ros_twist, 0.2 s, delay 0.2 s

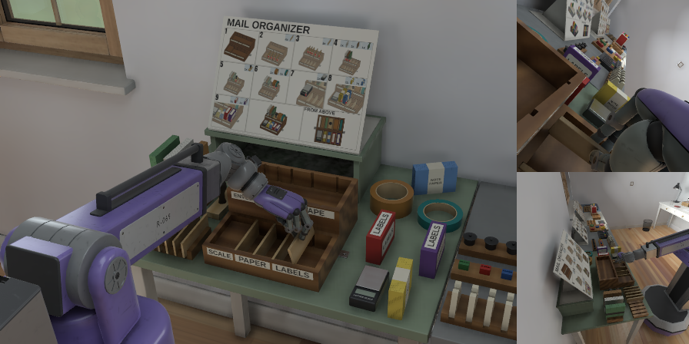R 587 -153 874, 1 -25 -97, 1 -97 25, 3, tips 14 39 122, 23 57 122, 6 57 122, -8 29 65, -17 31 58. Base. Camera -531 -626 1822, 75 38 -54, 41 -91 -7

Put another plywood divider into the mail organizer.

twist: {linear: {x: 0.001, y: -0.019, z: -0.028}, angular: {x: 0.47, y: -0.01, z: 0.00}}
gripper: {position: 0.000}
thumb: {thumb_x: 0.000, thumb_y: 0.000, thumb_z: 0.000}
index: {index_x: 0.000, index_y: 0.000, index_z: 0.000}
middle: {middle_x: 0.000, middle_y: 0.000, middle_z: 0.000}
ring: {ring_x: 0.000, ring_y: 0.000, ring_z: 0.000}
little: {little_x: 0.000, little_y: 0.000, little_z: 0.000}
cmd_vel: {linear: {x: 0.000, y: 0.000}, angular: {z: 0.00}}
